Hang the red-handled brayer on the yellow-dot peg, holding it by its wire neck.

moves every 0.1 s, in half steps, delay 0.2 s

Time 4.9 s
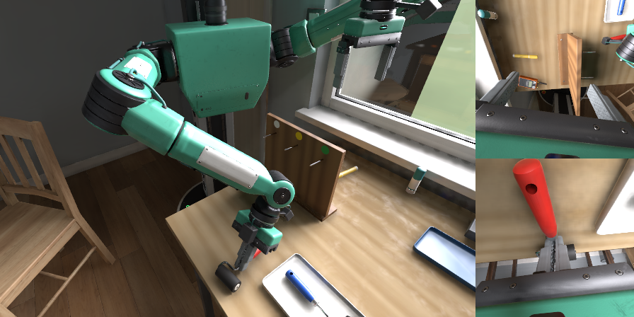C536 R501646330460583461570500428004e447546357 L572551388500600500407500464110e626510463

R508430518501500497500
R510412526503500494500
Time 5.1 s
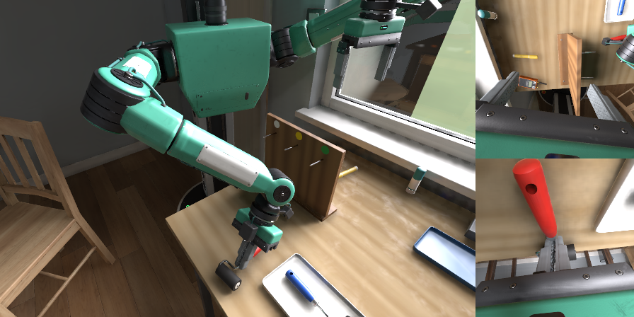C536 R502642331461583461571499429004e446543357 L572552388500600500407500464110e626510463

R512400542512500484500
R514400554519502473500
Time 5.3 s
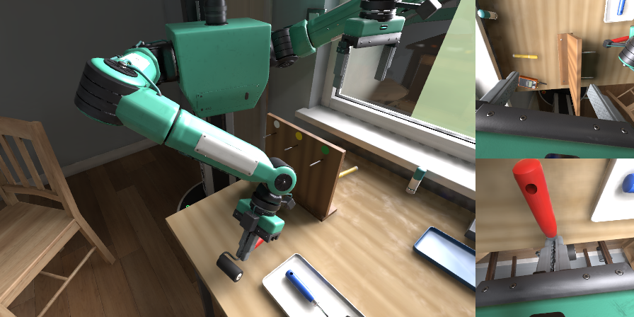C536 R503633333463584461570499429004e443538357 L572551388500600500407500464110e626510463

R516408565530504463500
R518420573535504455500
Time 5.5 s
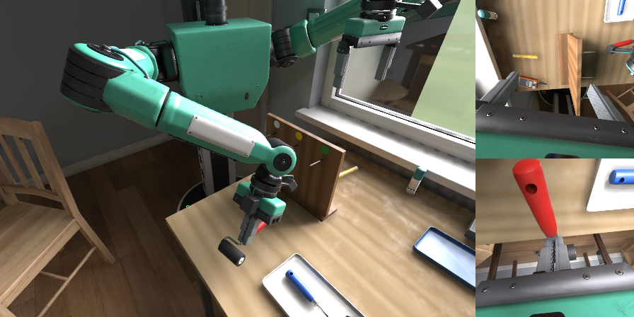C536 R505623338470590467570497429004e437532358 L572551388500600500407500464110e626510463

R519438574539502451500e404504501
R518454570541502450500e409522501
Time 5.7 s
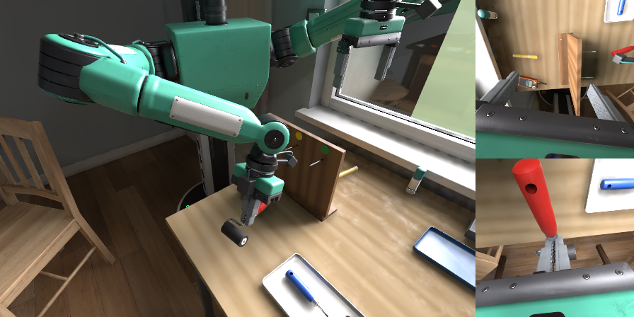C536 R507615346485596479568495427004e427530358 L572551388500600500407500464110e626510463

R519466567542504452500e418540500
R521472566543504453500e420552501
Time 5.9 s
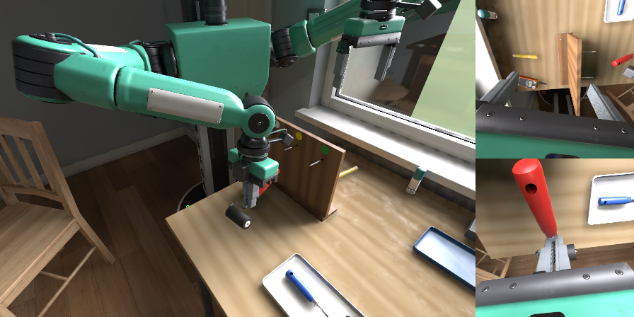C536 R509610353502600492567493426004e417532358 L572551388500600500407500464110e626510463

R520476569543502451500e424564503
R519476567543502451500e428570506
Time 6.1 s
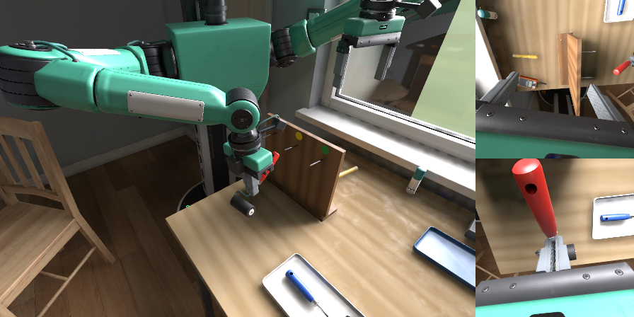C536 R511607360519598507564493424004e409536358 L572552388500600500407500464110e626510463

R517472571546504451500e432570510
R518472573545502454500e442574512
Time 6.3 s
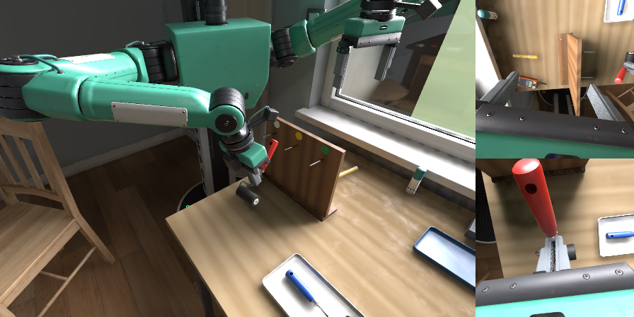C536 R514604368539589524562494422004e401543359 L572551388500600500407500464110e626510463

R521478571543502458500
R522490563537502463500
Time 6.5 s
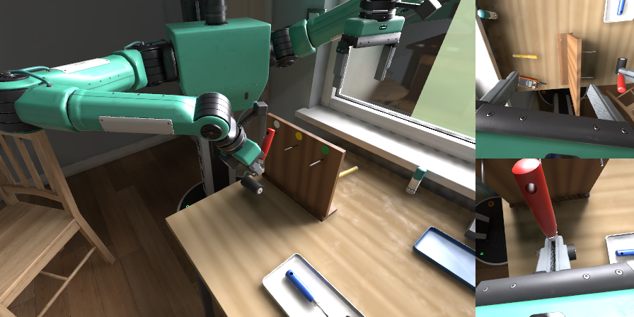C536 R515602374550580534561496421004e395550360 L572552388500600500407500464110e625510463

R519506547527500474500
R517516530515500485500
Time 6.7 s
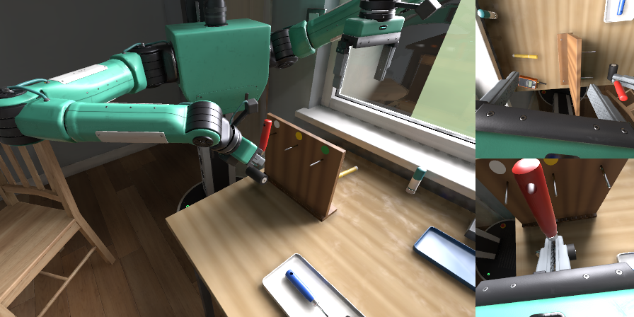C536 R518601382562565545560499420004e392557361 L572551388500600500407500464110e625510463

R511514515506500494500
hold
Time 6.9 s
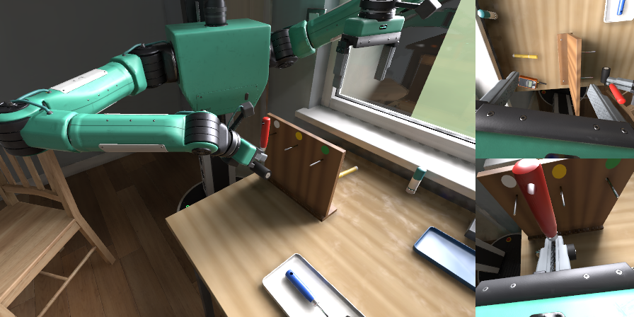C536 R520603384564560547560499420004e392562362 L571551388500600500407500464110e625510463

hold
hold
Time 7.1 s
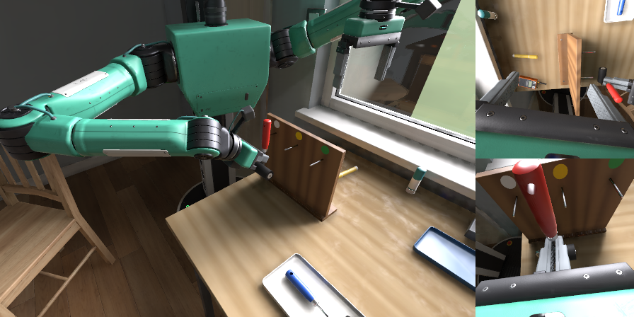C536 R520603384564560548560499420004e392563362 L572551388500600500407500464110e625510463

R504512503502500499500
R511530503
R519542501
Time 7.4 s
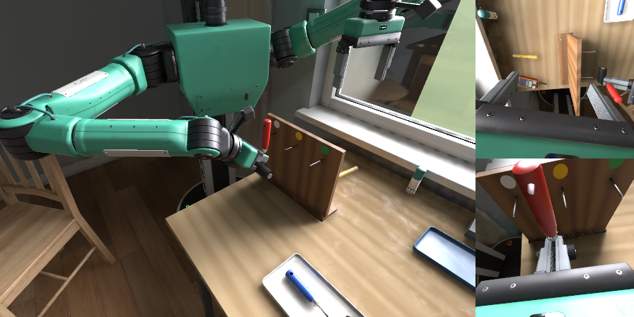C536 R520603384564560547560499420004e392563361 L572551388500600500407500464110e625510463

R521546497500502500500
R523548496501502502500
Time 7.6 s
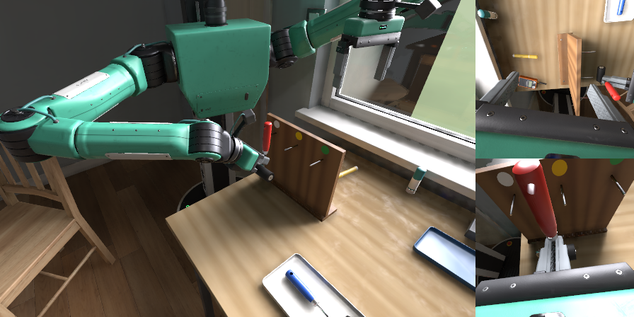C536 R521607385564560548560500420004e394566361 L572551388500600500407500464110e625510463

R522548499e531522494
R521544497502502499500e528522496
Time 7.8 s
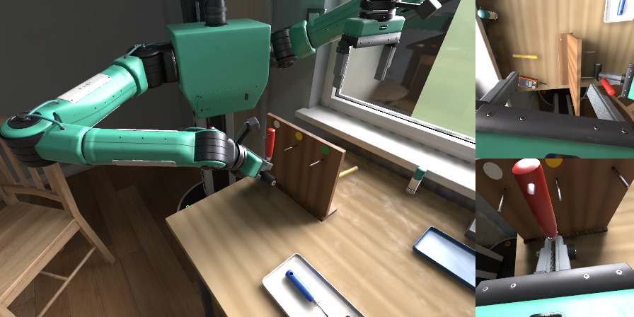C536 R524612384564560548560500420004e397569360 L572551388500600500407500464110e625510463

R520538498502502499500
R513530499
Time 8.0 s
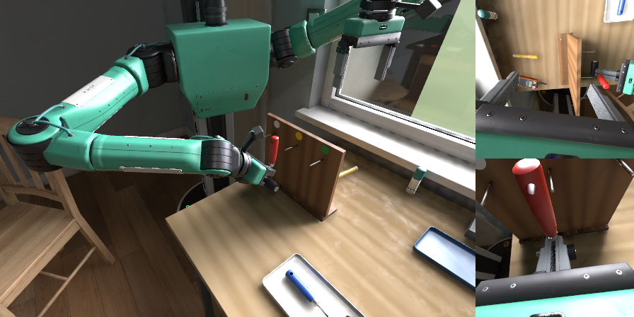C536 R526617384564560548560501420004e400571360 L572551388500600500407500464110e625510463

R510518501
R507508505
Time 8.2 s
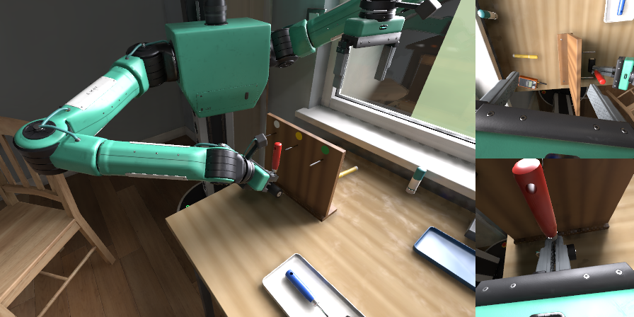C536 R528622383564559548559502419004e402573360 L572552388500600500407500464110e626510463

R509500509
R510498510
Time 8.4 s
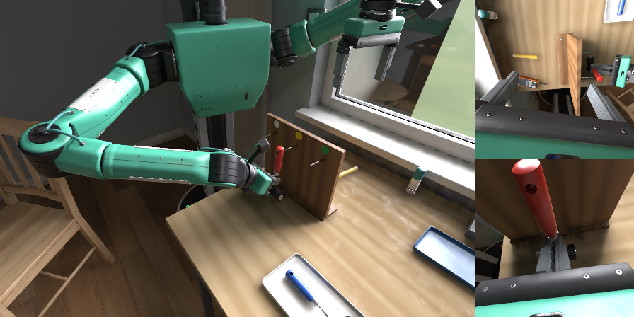C536 R529623383565559548559502419004e403574360 L572551388500600500407500464110e626510463

R510498510
R514500513
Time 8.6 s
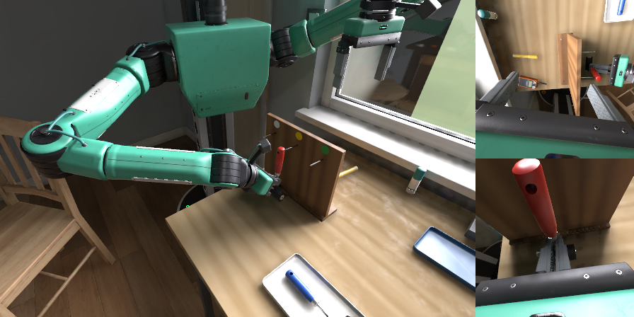C536 R530623384565559548559501419004e404574359 L572551388500600500407500464110e626510463

R518500515
R522500520
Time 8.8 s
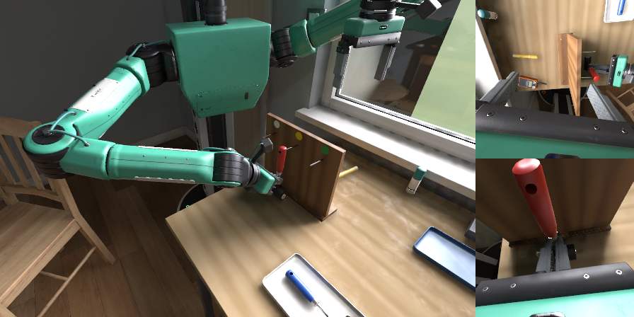C536 R532624385565559548559502419004e405574359 L572551388500600500407500464110e626510463

R526500522
R526502522
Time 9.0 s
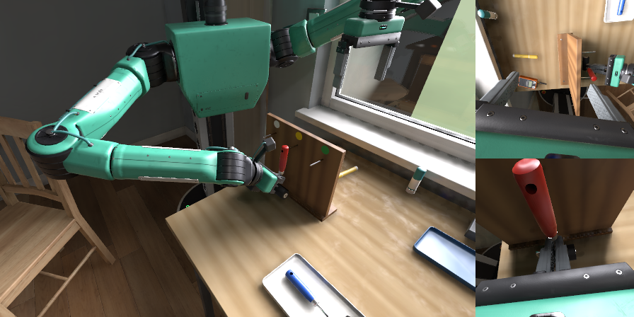C536 R534624387565559548559501419004e408574358 L572551388500600500407500464110e626510463

R521502518500500500500
R511500512
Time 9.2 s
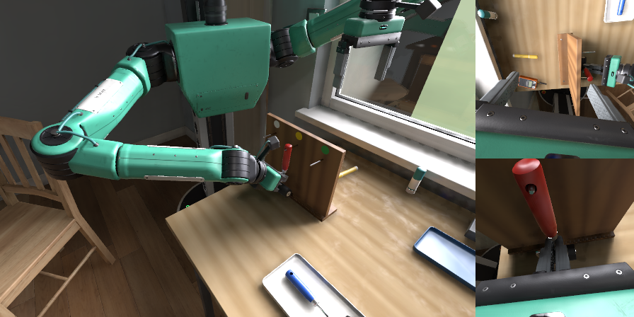C536 R537624389564559548559502419004e411574358 L572551388500600500407500464110e626510463

R503498505
hold
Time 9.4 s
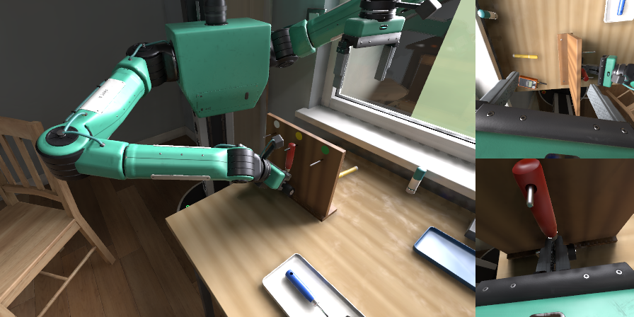C536 R539625390564559548559502419004e413574357 L572551388500600500407500464110e625510463

hold
R499498503500500500526
hold
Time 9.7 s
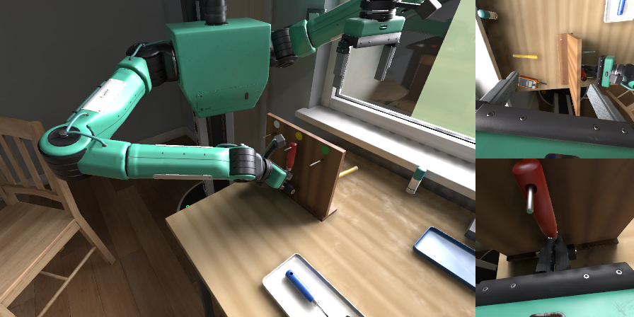C536 R539625391564559548559502419004e413574357 L572551388500600500407500464110e626510463

hold
hold
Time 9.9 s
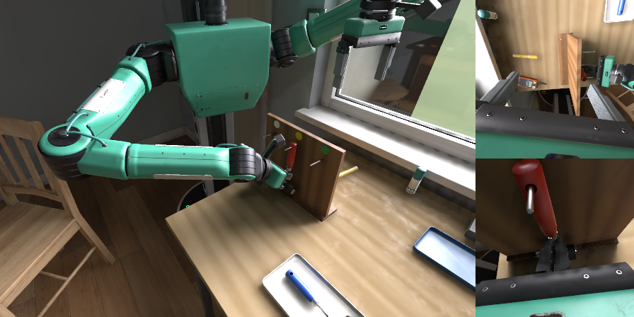C536 R539625391564559548559502419014e413574357 L572551388500600500407500464110e626510463

R493494495500500500509
R482484487
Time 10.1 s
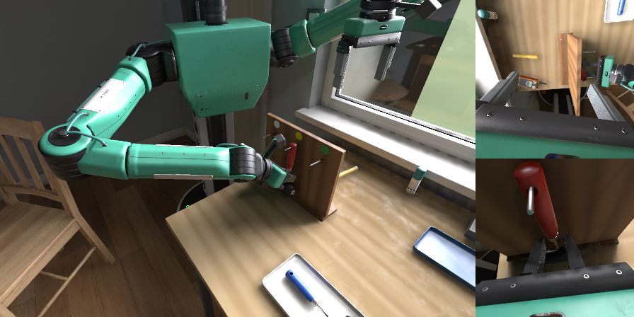C536 R539625391564559548559502419030e413574357 L572551388500600500407500464110e626510463

R470470480500500500509
R460458474
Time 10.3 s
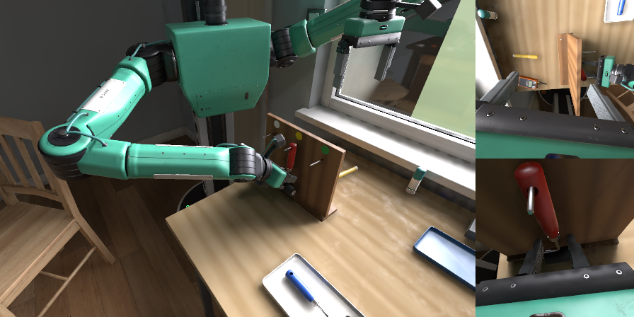C536 R538623389564559548559502419039e411573358 L572551388500600500407500464110e626510463

R453448469500500500506
R448436465e448470509
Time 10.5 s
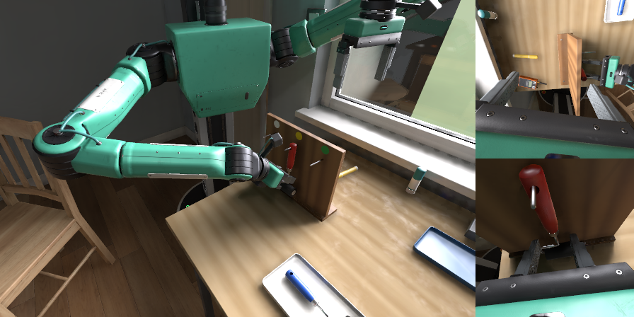C536 R534619387564559548559502419048e407572358 L572551388500600500407500464110e626510463

R450436464500500500504e450468509
R454440466
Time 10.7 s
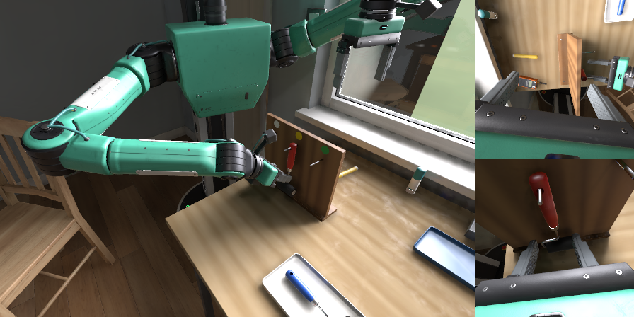C536 R530615384564559548559502419054e401569359 L572551388500600500407500464110e626510463

R462452473500498500500
R471464482
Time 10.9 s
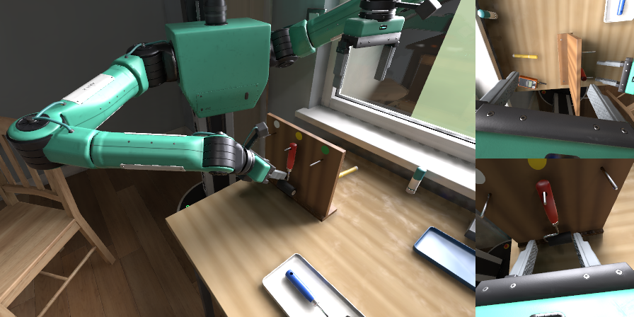C536 R525608380565559548559502419058e396565360 L572551388500600500407500464110e626510463

R483478491
hold
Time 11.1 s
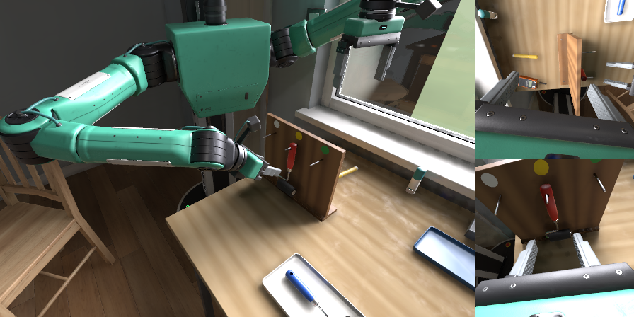C536 R521604377564559549559502419058e393564361 L572551388500600500407500464110e625510463

R498496501500500500503
hold
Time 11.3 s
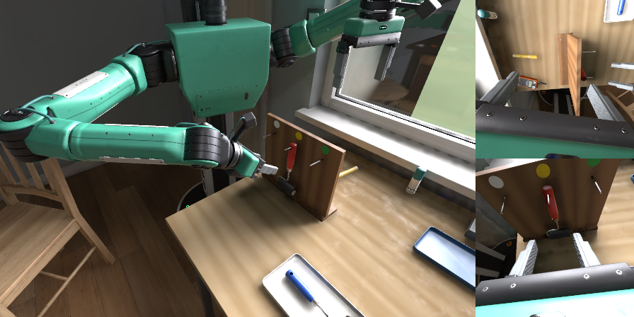C536 R520602376564559549559502419058e393564361 L572551388500600500407500464110e626510463

hold
hold
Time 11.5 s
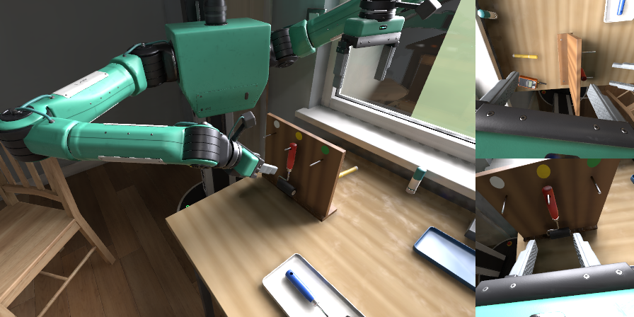C536 R520602376564559549559502419061e392564361 L572551388500600500407500464110e625510463

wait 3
R502500503
hold
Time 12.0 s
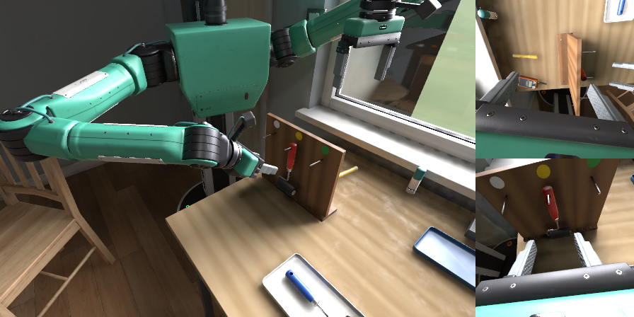C536 R520602376564559549559502419061e392564361 L572551388500600500407500464110e625510463

hold
hold
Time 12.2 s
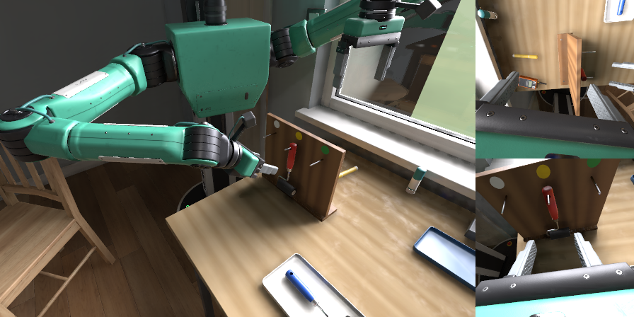C536 R520602376564559549559502419061e393564361 L572551388500600500407500464110e625510463

hold
hold
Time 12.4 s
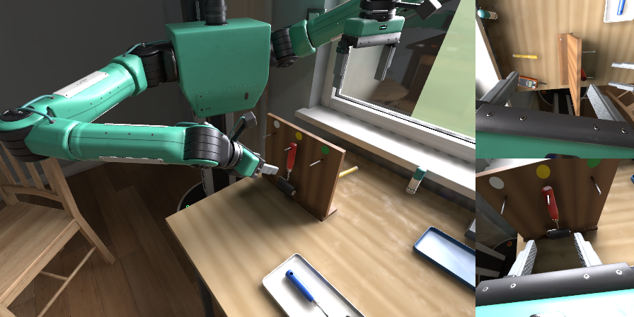C536 R520602376564559549559502419061e393564361 L572551388500600500407500464110e625510463

hold
hold
